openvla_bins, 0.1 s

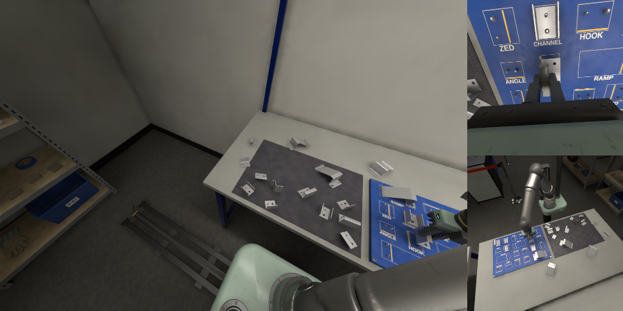R 664 272 533, 0 64 77, 87 37 -31, 15. Base. Camera 660, 0 -64 -77

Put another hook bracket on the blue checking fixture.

127 132 131 128 128 128 17 128 128 128
